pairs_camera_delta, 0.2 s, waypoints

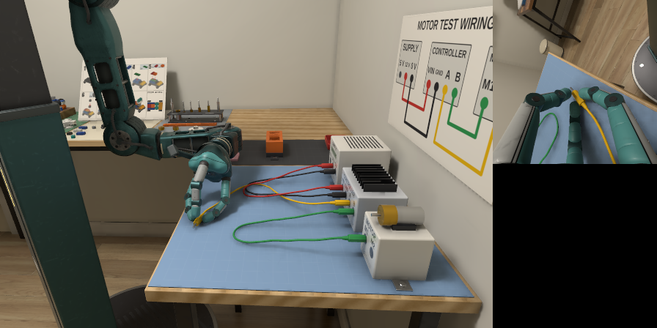R -98 103 652, -18 87 -47, 18 49 85, 15, tips 0 -15 153, 14 8 153, -14 8 153. Base. Camera 364, -3 -92 -39

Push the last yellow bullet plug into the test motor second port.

position x=+0 y=+2 z=+1 rotation rx=-0.2 ry=-0.6 rz=+0.0 grip=-15 thumb thumb_x=+0 thumb_y=+8 thumb_z=-4 index index_x=-10 index_y=-6 index_z=-5 middle middle_x=+10 middle_y=-6 middle_z=-5 | base forward=+0 left=+0 turn_left=+0.0
